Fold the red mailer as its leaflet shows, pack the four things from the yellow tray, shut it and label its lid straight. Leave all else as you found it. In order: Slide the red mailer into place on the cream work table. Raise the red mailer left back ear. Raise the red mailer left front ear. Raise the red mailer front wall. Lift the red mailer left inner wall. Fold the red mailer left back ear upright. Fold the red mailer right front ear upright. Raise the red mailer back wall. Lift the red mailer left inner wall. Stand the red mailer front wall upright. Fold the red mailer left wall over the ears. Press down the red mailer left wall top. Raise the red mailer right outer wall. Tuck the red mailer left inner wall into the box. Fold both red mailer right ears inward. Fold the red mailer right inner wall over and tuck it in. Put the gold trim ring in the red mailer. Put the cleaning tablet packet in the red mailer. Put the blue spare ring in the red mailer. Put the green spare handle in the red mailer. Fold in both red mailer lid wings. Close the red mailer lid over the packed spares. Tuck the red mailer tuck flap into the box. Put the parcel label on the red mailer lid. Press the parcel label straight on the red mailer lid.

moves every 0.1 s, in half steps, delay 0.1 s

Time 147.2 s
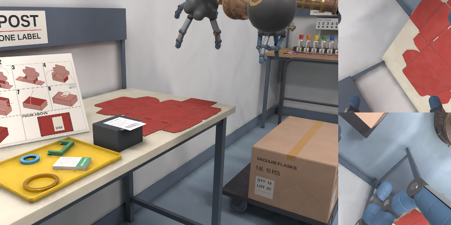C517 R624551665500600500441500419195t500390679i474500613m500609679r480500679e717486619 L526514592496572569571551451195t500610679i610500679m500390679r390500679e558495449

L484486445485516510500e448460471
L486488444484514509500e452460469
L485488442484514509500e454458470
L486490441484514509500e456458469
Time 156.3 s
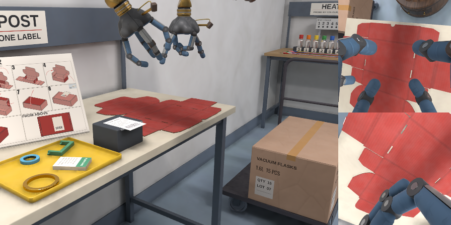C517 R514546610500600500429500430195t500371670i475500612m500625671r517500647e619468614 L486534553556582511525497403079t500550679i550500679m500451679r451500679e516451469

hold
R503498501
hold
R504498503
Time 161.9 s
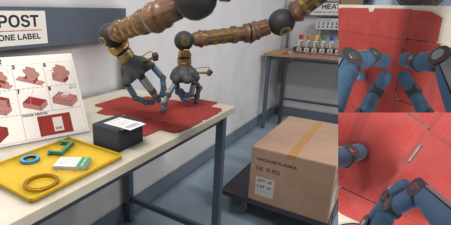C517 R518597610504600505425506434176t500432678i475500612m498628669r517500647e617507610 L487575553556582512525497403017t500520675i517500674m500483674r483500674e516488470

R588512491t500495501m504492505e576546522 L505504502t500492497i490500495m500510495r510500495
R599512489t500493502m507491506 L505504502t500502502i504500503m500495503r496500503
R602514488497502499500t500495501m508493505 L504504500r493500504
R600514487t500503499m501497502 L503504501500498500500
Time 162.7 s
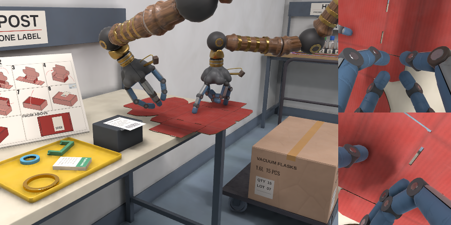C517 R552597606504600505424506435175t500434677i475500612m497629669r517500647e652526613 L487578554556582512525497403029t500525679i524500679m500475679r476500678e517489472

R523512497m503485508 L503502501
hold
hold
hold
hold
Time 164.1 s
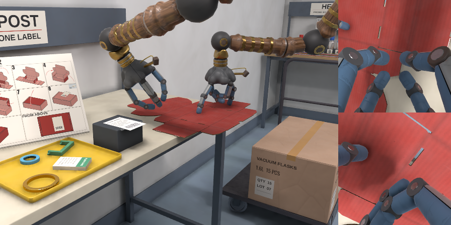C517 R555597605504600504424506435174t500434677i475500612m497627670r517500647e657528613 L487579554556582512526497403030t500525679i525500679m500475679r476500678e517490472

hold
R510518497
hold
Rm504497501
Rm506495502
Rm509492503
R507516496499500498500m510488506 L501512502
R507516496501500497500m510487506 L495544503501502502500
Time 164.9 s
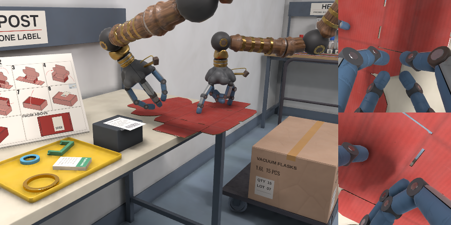C517 R555597606504600505424506436174t500435677i475500612m499629668r517500647e657528613 L487579554556582512525497403030t500525679i525500679m500475679r476500678e517490473

R507516496503498496500t500499501m508489506 L495562507501504502500
R509516495504496495500 L500556509
R509516495505496493500 L507540512498502501500
L511528512
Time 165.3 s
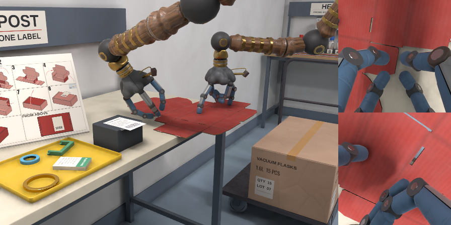C517 R555597606504600505423507437174t500435677i475500612m503629668r517500647e656528613 L486590555556582512524498403030t500525679i525500679m500475679r476500678e521491485

Rm496495504 L515516515
Rm493492506 L517506514
Rm490491506 L517500514
Rm491488507 L517500514r497500502
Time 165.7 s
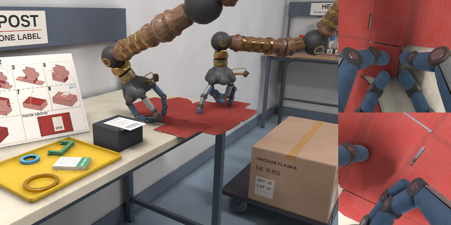C517 R555597606504600505423507436175t500435677i475500612m501630668r517500647e656528613 L488594558556582511523497403030t500525679i525500679m500475679r477500678e523492492

Rm494485507 L514494513r497499502
Rm498486507 L513484511496502502500
L514476508493504504500r499495501e489488492
L512472509494504506500r502494499e486486492
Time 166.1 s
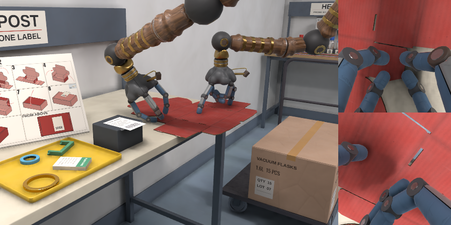C517 R555597605504600505425506434174t500433677i475500612m496627670r517500647e657528613 L489593560555583510523496403030t500525679i525500679m500475679r472504680e523492490

L513470511492506507500r505493498
L516468516487508509500r507493497
L519468522482512512500r509492497
L523468526480514513500r510492496
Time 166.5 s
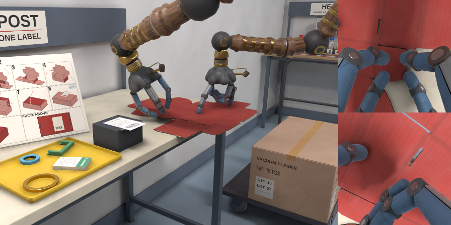C517 R555597605504600505424506435174t500433677i475500612m496627670r517500647e657528613 L491587562549587501519490402030t500525679i525500679m500475679r469504681e520489487

L526472531478514514500r511491496
L530476534477514517500r511490495
L533480536477514517500r510490496
L536486537478514514500r508489497
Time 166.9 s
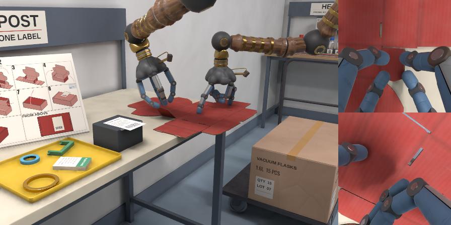C517 R555597605504600505424506435174t500433677i475500612m496627670r517500647e657528613 L494581566537591481512475404030t500525679i525500679m500475679r474503679e520483495

L538494536475516513500
L537500535476514515500r500493501
L534504534476514515500r495496503
L528502530478512514500r494504503
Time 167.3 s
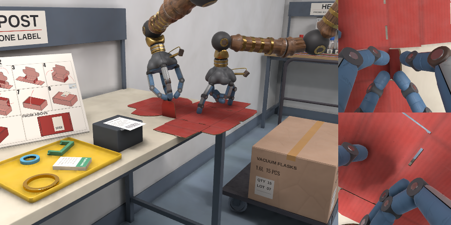C517 R556597605504600505424506435174t500434677i475500612m496628670r517500647e657528613 L500578574523590462506460409030t500525679i525500679m500475679r483493675e526480511

L526502527479512516500r494507503
L525506525481512515500
L520506521484510513500r497503501
L513502511490506507500
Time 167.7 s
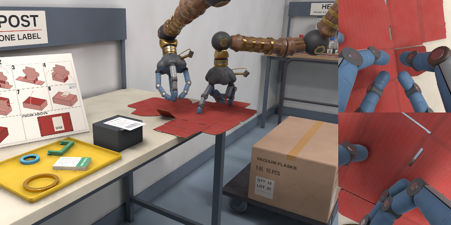C517 R556597605504600505424506435174t500434677i475500612m496628669r517500647e657528613 L505580580510584447504447416030t500525679i525500679m500475679r477499679e540480530

hold
hold
hold
hold
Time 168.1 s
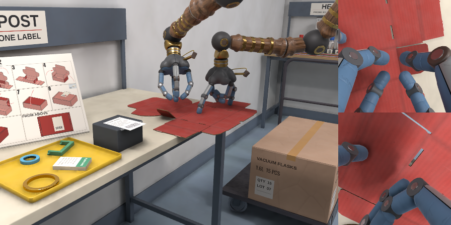C517 R556597605504600505424506435174t500434677i475500612m496628669r517500647e656528613 L506580582506582443503443418030t500525679i525500679m500475679r475500679e548480537

hold
L502498492
L503498489
L501498490
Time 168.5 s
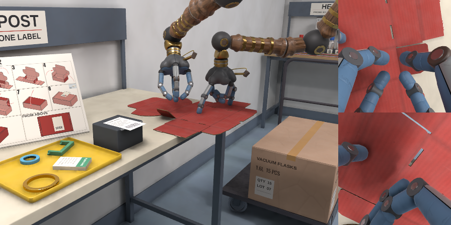C517 R556597605504600505424506435174t500434677i475500612m496628669r517500647e657528613 L506580581505582443503443418030t500525679i525500679m500475679r475500679e547480536

hold
hold
hold
hold
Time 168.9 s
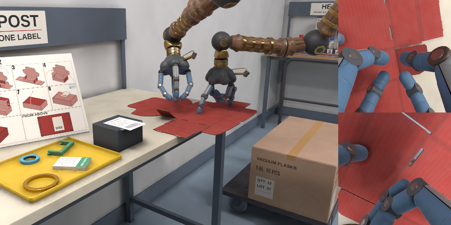C517 R556597605504600505424506435174t500434677i475500612m496628669r517500647e657528613 L506580581505582443503443418030t500525679i525500679m500475679r475500679e546480535

hold
Le511512503
hold
Le514514504
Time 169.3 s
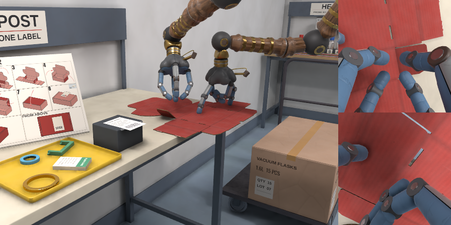C517 R556597605504600505424506435174t500434677i475500612m496628669r517500647e657528613 L506580581506582444503443418030t500525679i525500679m500475679r475500679e546481535

hold
Le517512507
hold
Le518510508
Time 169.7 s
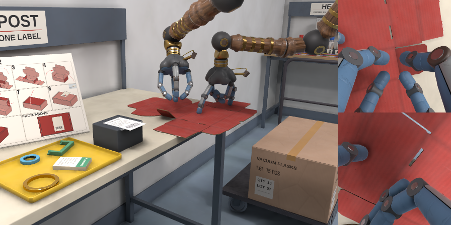C517 R556597605504600505424506435174t500434677i475500612m496628669r517500647e657528613 L506580581506582444503443418030t500525679i525500679m500475679r475500679e547484534

hold
L504500495e518506508
Le516506509
hold
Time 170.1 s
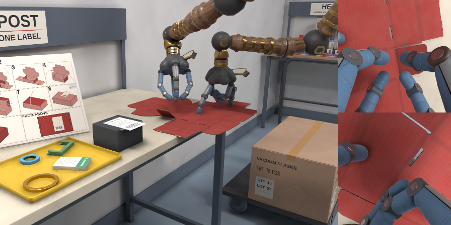C517 R556597605504600505424506435174t500434677i475500612m496628669r517500647e657528613 L506580581506582444503443418030t500525679i525500679m500475679r475500679e548486534

Le516502509
hold
Le516502509
hold
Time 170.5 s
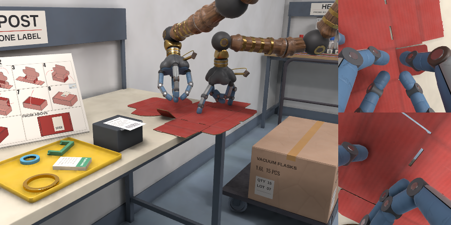C517 R556597605504600505424506435174t500434677i475500612m496628669r517500647e657528613 L506580581506582443503443418030t500525679i525500679m500475679r475500679e550488534

Le517500511
hold
Le516500512
hold
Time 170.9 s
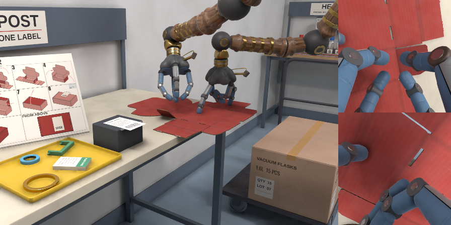C517 R556597605504600505424506435174t500434677i475500612m496628669r517500647e657528613 L506580581506582443503443418030t500525679i525500679m500475679r475500679e552490534

Le516496512
hold
Le513494511
hold
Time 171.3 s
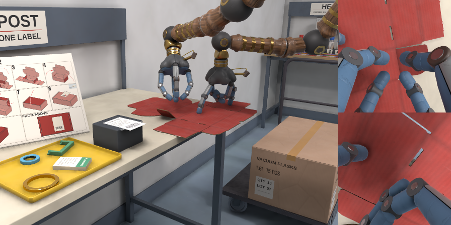C517 R556597605504600505424506435174t500434677i475500612m496628669r517500647e657528613 L506580581506582443503443418030t500525679i525500679m500475679r475500679e555491535

Le514492513
hold
Le509492513
hold
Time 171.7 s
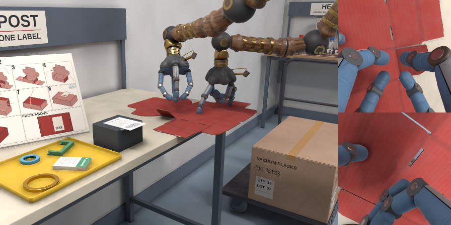C517 R556597605504600505424506435174t500434677i475500612m496628669r517500647e657528613 L506580581506582443503443418030t500525679i525500679m500475679r475500679e557492537

Le509490513
Lt500501500i501500500m500499500r499500500
L507494496503500501500t500507500i507500500m500493500r494500500e521518500
L503486485506496503500t500512500i512500500m500488500r488500500e536554483
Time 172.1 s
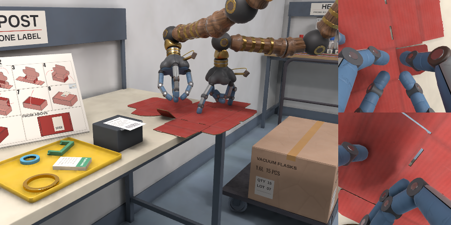C517 R556597605504600505424506435174t500434677i475500612m496628669r517500647e657528613 L506580581506582444503443418031t500525679i525500679m500475679r475500679e559493538

L505482475507494505500t500516500i516500500m500484500r484500500e543560479
L502480474507494505500t500517500i518500500m500482500r482500500e543544488
L501480477507494505500t500514500i515500500m500485500r485500500e544530501
L503482476510490506500t500508500e552530499
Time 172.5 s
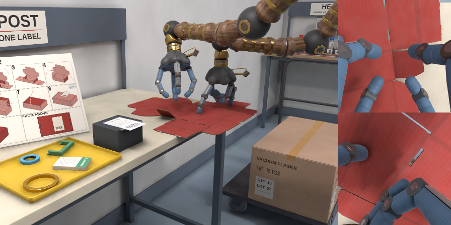C517 R556597605504600505424506435174t500434677i475500612m496628669r517500647e657528613 L506576577505586450508449414068t500544679i543500679m500457679r457500679e569506533

L503482469517484511500e559540491
L501482461523480513500e556548477
L500482459524478514500e545548469
L500482462526478513500
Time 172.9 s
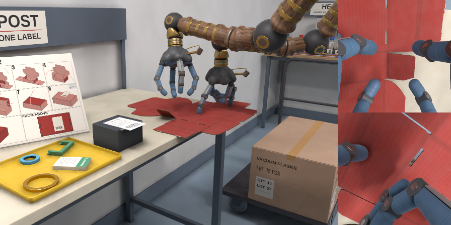C517 R556597605504600505424506435174t500434677i475500612m496628669r517500647e656528613 L507573571504593464523464410080t500550679i550500679m500450679r451500679e582516530

L500484466525480512500
L500484466525480512500
L501484465526480513500
L501484463526478513500
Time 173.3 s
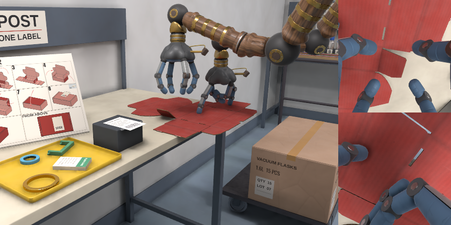C517 R556597605504600505424506435174t500434677i475500612m496628669r517500647e656528613 L506569564498599484540486410080t500550679i550500679m500450679r450500679e591526521

L501484465526478511500
L501486465526480511500
L503486464526480513500
L507488462526480513500
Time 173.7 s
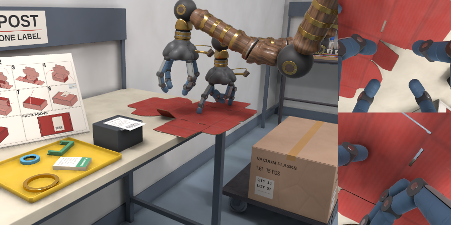C517 R556597605504600505424506435174t500434677i475500612m496628669r517500647e656528613 L506566557490599503554508416080t500550679i550500679m500450679r450500679e598534510

L510490460527480512500
L515494460527482512500
L520498462524486514500
L523502463521488514500
